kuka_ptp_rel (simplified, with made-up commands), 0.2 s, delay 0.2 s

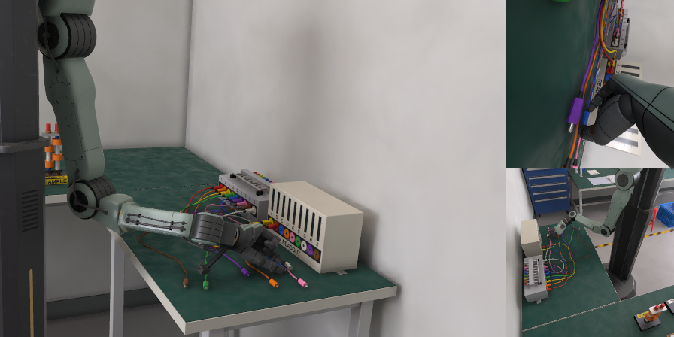R joints 80 7 88 64 -71 -143, 366 -498 15, 51 -68 -53, 82 57 5, 19, tips 19 30 149, 20 83 150, 8 53 90, -13 48 80. Torso joints 640. Base. Camera -918 -1265 663, 80 54 -26, 58 -81 8

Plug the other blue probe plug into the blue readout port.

GRIP(10.4)
SET_thumb({thumb_x 0.0, thumb_y 1.8, thumb_z 0.1})
SET_index({index_x 0.0, index_y -1.1, index_z 0.2})
